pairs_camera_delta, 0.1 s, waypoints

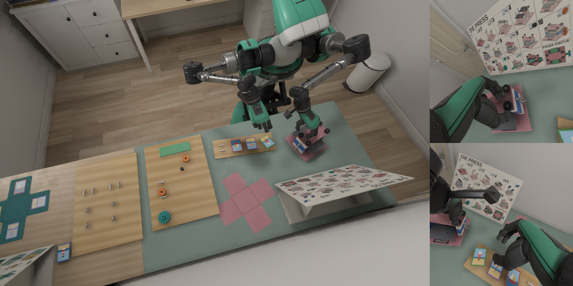R 231 -89 931, 33 33 88, 25 87 -42, 31, tips 15 24 124, 24 70 126, 6 69 125, -10 41 65, -21 39 59. L 422 -50 981, 4 44 90, -76 -58 31, 33, tips 15 -23 124, 23 -71 126, 7 -71 125, -10 -40 66, -22 -39 59. Base. Camera 1021, -4 -43 -90

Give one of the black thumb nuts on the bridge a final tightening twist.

R: position x=+0 y=+0 z=+0 rotation rx=+0.3 ry=+0.1 rz=+0.2 grip=+1 thumb thumb_x=+0 thumb_y=+0 thumb_z=+0 index index_x=+0 index_y=+0 index_z=+0 middle middle_x=+0 middle_y=+0 middle_z=+0 ring ring_x=+0 ring_y=+0 ring_z=+0 little little_x=-1 little_y=+0 little_z=+0 | L: position x=+0 y=+3 z=+7 rotation rx=+0.0 ry=+0.0 rz=+0.1 grip=+1 thumb thumb_x=+0 thumb_y=+0 thumb_z=+1 index index_x=+0 index_y=+0 index_z=+0 middle middle_x=-1 middle_y=-2 middle_z=-1 ring ring_x=+0 ring_y=+0 ring_z=-1 little little_x=+0 little_y=+0 little_z=+0 | base forward=+0 left=+1 turn_left=+0.0
